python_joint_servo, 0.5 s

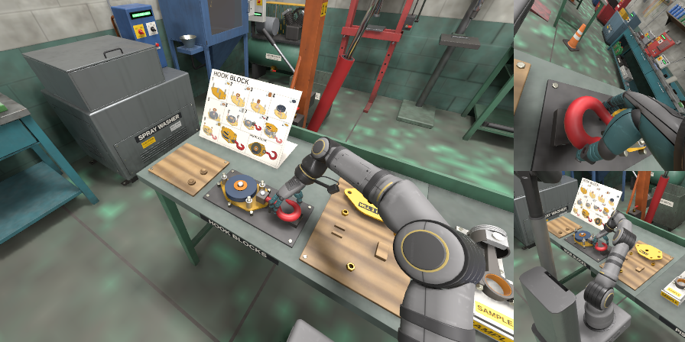R joints -8 51 46 66 -1 75 -96, 408 341 37, 7 -2 -100, -74 67 -6, 65, tips 12 2 105, 17 81 106, 3 79 105. Torso joints 483. Base. Camera 10 204 589, 61 38 -70, 53 -85 0
arm.servo_j([-0.142, 0.895, 0.806, 1.152, -0.017, 1.316, -1.679])
arm.gripper.move(0.065)
arm.move_thumb(0.012, 0.002, 0.105)
arm.move_index(0.017, 0.081, 0.106)
arm.move_middle(0.003, 0.079, 0.105)
torso.move(0.483)
base.move(0.000, 0.000, 0.000)

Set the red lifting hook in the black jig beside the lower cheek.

arm.servo_j([-0.133, 0.903, 0.806, 1.175, -0.016, 1.288, -1.694])
arm.gripper.move(0.050)
arm.move_thumb(0.015, 0.040, 0.098)
arm.move_index(0.017, 0.056, 0.106)
arm.move_middle(0.003, 0.066, 0.104)
